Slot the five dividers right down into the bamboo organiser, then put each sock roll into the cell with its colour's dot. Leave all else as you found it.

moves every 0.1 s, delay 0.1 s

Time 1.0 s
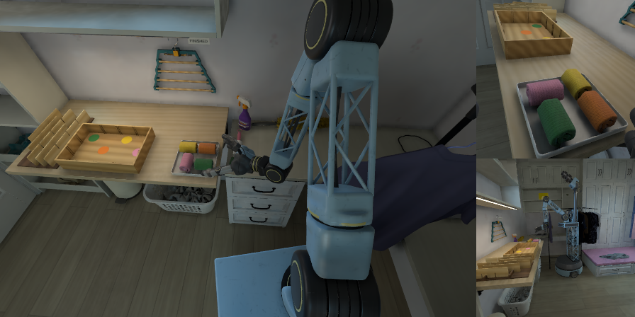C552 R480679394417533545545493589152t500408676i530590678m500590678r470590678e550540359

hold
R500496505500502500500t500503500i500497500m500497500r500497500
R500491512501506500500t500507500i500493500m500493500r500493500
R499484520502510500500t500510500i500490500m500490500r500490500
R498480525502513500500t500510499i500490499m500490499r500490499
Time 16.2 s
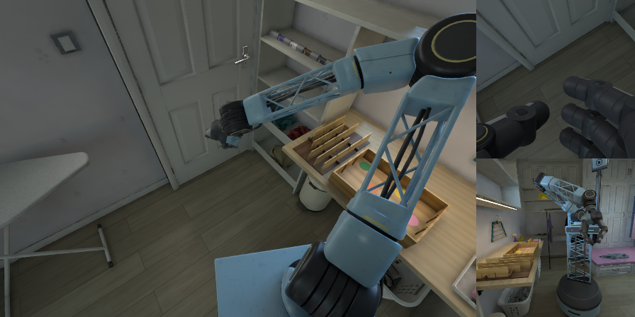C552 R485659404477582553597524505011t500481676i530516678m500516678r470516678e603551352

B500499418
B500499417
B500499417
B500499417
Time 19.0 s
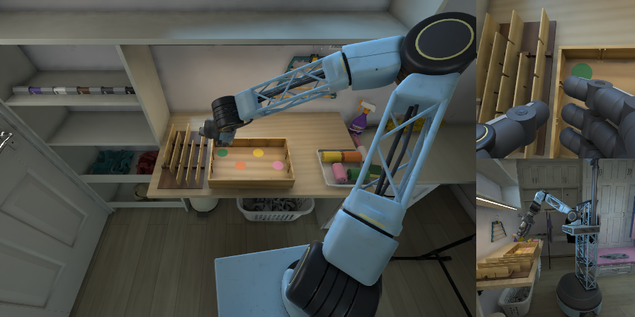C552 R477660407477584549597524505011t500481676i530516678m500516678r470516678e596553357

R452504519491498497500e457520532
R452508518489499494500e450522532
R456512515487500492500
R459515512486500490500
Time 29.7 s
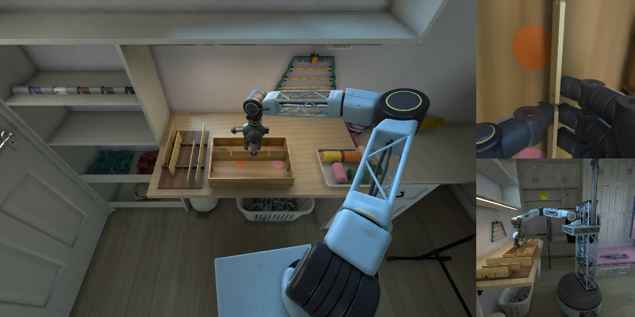C552 R519703423501600497499503600000t500488675i530509677m500509677r470509677e616601370

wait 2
Rt500522489i500489495m500489495r500489495
R500499501t500508497i500496499m500496499r500496499
Rt500499500i500501500m500501500r500501500
R500498500
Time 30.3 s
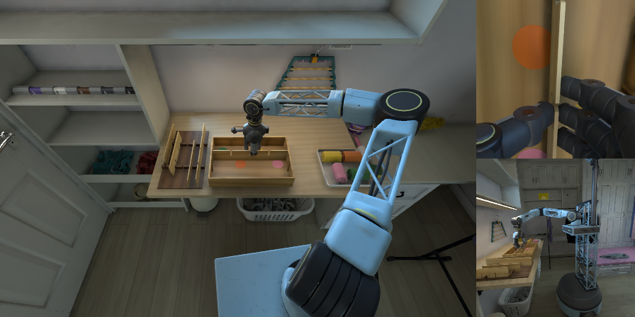C552 R520703424501600497499503600000t500488675i530510678m500510678r470510678e616601370

Rt500500499
Rt500500499i500501499m500501499r500501499
Rt500498500i500503500m500503500r500503500
Rt500495500i500506500m500506500r500506500
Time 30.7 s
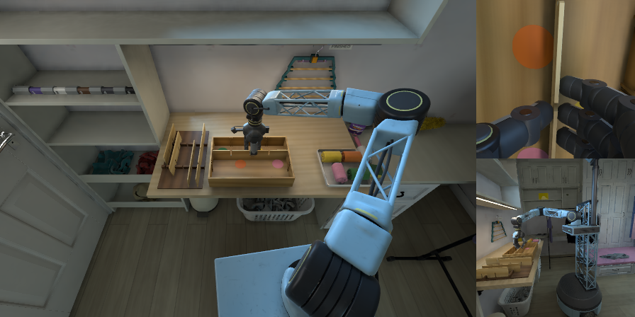C552 R520703424501600497499503600002t500486675i530511678m500511678r470511678e616601370

Rt500494500
Rt500497500
R500498500
R500490500t500504499i500498500m500498500r500499500
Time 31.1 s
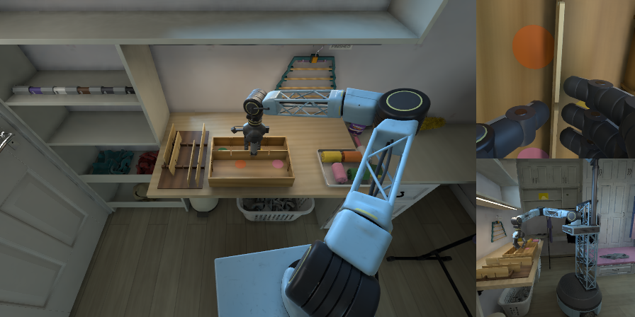C552 R520702424501600497499503600013t500481675i530517678m500517678r470517678e616601370

R499480500500501500500t500500501i500500501m500500501r500500501
R495472499502504501500t500502500i500499500m500499500r500499500
R489471499504508503500t500507498i500496499m500496499r500496499
R483477499506512504500t500501500i500499500m500499500r500499500
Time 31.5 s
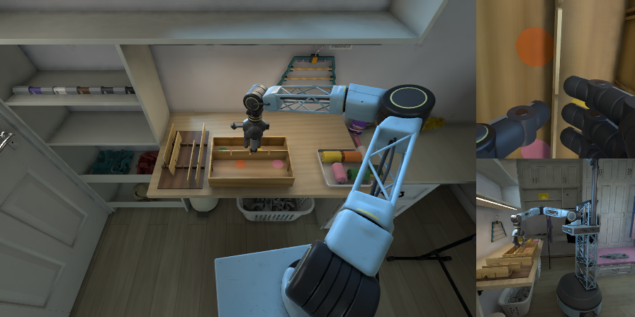C552 R519695424500600498502502600011t500482676i530516678m500516678r470517678e616597369

R480486499507515505500
R478492499508516506500
R477492499508516506500t500498501e499494499
R477492498508516506500e497494500
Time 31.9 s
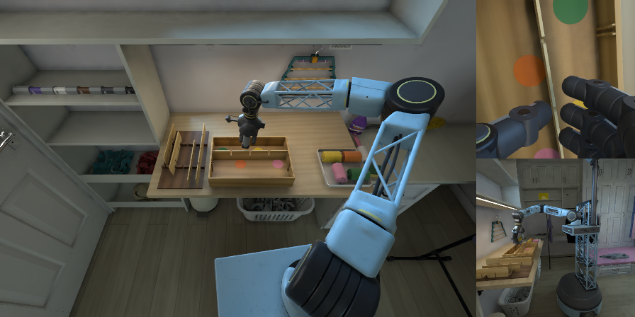C552 R511688424494599509521492597008t500484675i530515678m500515678r470515678e616591367

R477493499508516506500e494492501
R477494499508516505500e491491503
R477494499508516505500
R475495499507517505500
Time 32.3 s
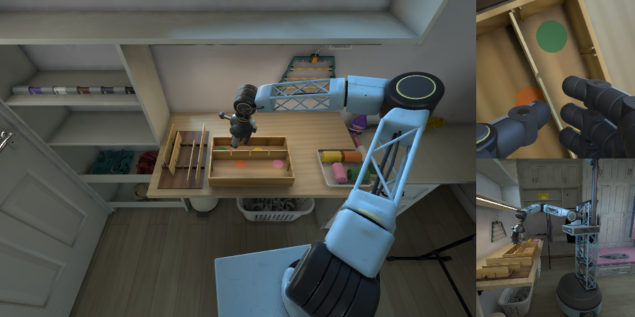C552 R501685424490597522544484588009t500483676i530515678m500515678r470515678e612588368

R475496499505518504500
R473497499503518503500
R473499500502519502500e470498515
R473500500500519502500e467503517
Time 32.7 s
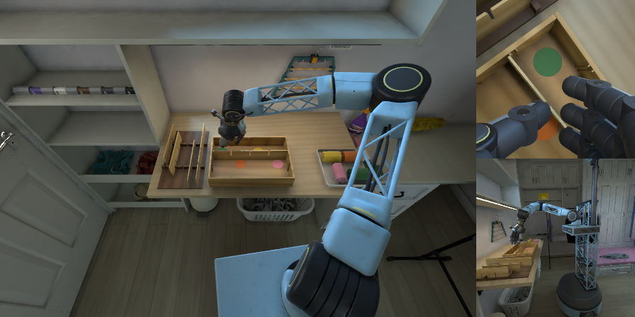C552 R490683423491594532566481573009t500483676i530515678m500515678r470515678e603584372

R473502500499519501500
R473503501497518500500
R472505501495518500500
R473506501493518500500
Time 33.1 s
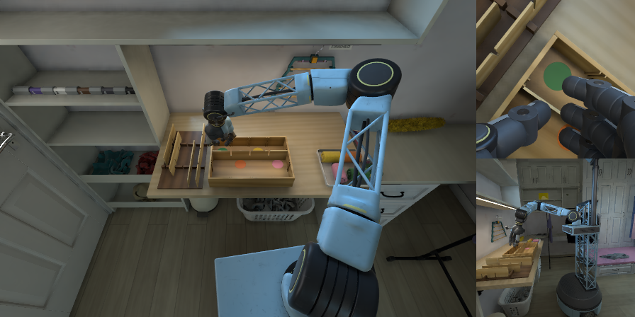C552 R479684423499595532583483553009t500483676i530515678m500515678r470515678e589585379

R475506501492517500500e465513514
R475507501492516500500e467515513
R475508502492516499500e466515512
R475508502491517499500
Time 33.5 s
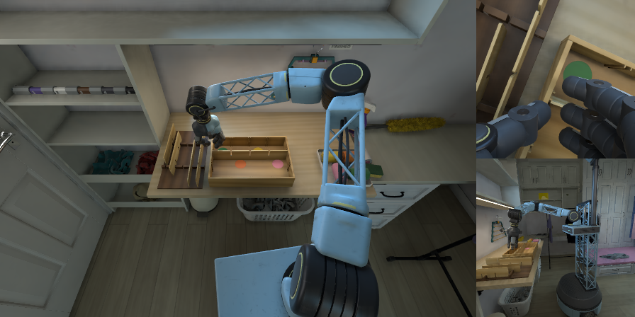C552 R469687424506598521594488532009t500483676i530515678m500515678r470515678e574589384

R476508501491516499500
R479507501492515500500
R481506501493513500500
R486505501495510500500
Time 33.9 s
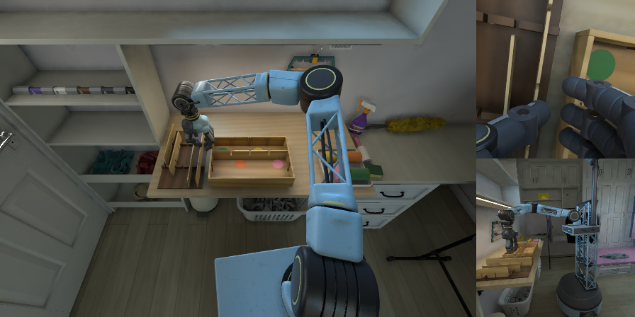C552 R459690424510599507599489510009t500483676i530515678m500515678r470515678e561595388

R490503501497506500500
R496501501498503500500
R499500500
hold
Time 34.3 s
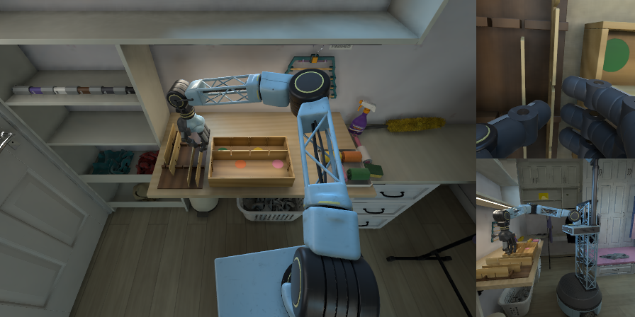C552 R455692424511599500599489500009t500483676i530515678m500515678r470515678e555598389

hold
R499507500501500500500
R497516500
R498521499
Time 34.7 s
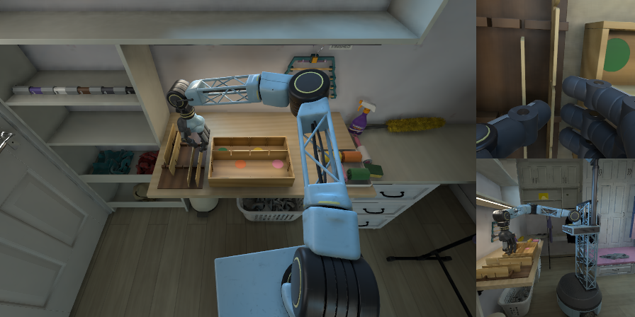C552 R454693424511599500599489500009t500483676i530515678m500515678r470515678e554599389

R499520499
R501516500
R500513500e500510502
R500508500
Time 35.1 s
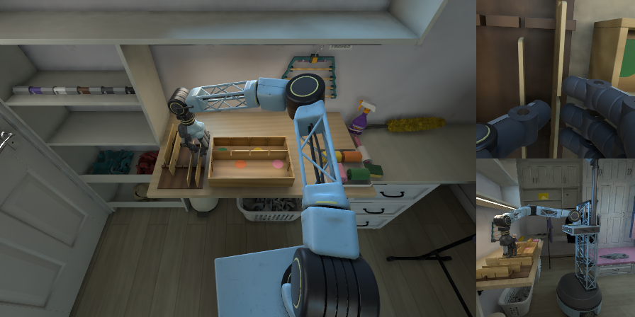C552 R454701424511599500599489500009t500483676i530515678m500515678r470515678e553603390

hold
hold
hold
Rt500502500i500498500m500498500r500499500
Rt500505500i500495500m500495500r500495500
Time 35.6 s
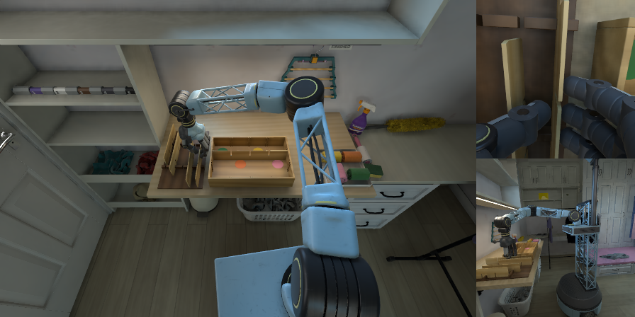C552 R454703424511599500599489500009t500483676i530515678m500515678r470515678e553605391

hold
Rt500505500i500495500m500495500r500495500
R500498500t500501500i500495500m500495500r500495500
R500489500t500506498i500497499m500497499r500497499
